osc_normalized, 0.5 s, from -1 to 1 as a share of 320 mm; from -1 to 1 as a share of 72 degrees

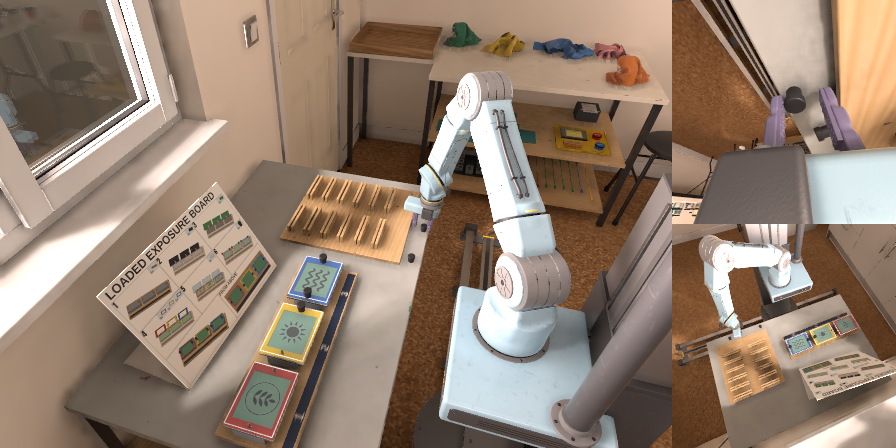R 298 -396 753, 0 -1 -100, 99 -15 0, 35. Base. Camera 244 689 1665, 24 -72 -65, -95 -30 -1

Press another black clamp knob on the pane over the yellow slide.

[0.000, 0.000, 0.000, 0.000, 0.000, 0.000, 0.99, 0.000, 0.000, 0.000]
